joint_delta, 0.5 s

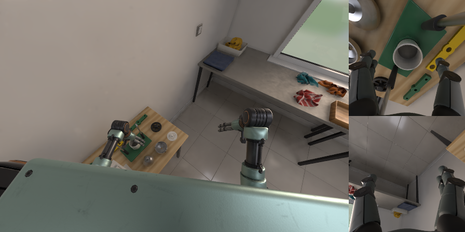R joints 0 7 127 0 -110 -89, 436 -284 313, 27 -11 -96, 1 99 -11, 126, tips 0 -75 146, 12 74 147, -12 74 147. L joints -8 17 92 17 -85 -92, 369 333 91, -1 -1 -100, 4 100 -1, 126, tips 0 72 146, 12 -73 147, -12 -73 147. Torso joints 945. Base. Camera 121 9 892, 53 6 -85, 12 -99 0

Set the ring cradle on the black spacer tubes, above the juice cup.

R501499499499500499500t500500500i500500500m500500500 L531522498522472500482t500490500i500512500m500512500 B500500500
